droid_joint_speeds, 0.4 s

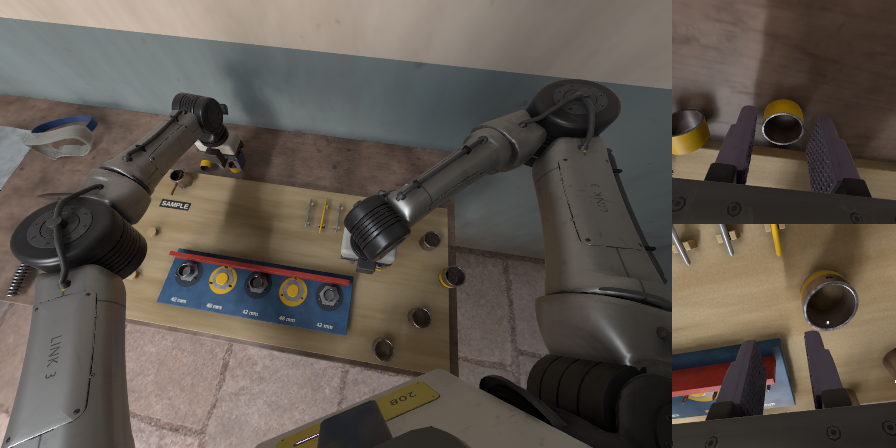R joints 88 36 -99 141 81 -85 133, 303 -113 97, 0 0 -100, -47 -88 1, 35. L joints 84 11 -102 44 95 -77 5, 694 131 30, 0 0 -100, -47 -88 0, 43. Torso joints 314. Base. Head -19 69. Camera 213 -18 587, 34 -12 -93, -33 -95 0

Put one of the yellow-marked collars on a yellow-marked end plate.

[0.00, 0.00, 0.00, 0.00, 0.00, 0.00, 0.00, 0.63, 0.01, -0.03, -0.09, -0.04, 0.08, 0.05, -0.02, 0.54, 0.000, 0.000, 0.000, 0.000, 0.00, 0.00]
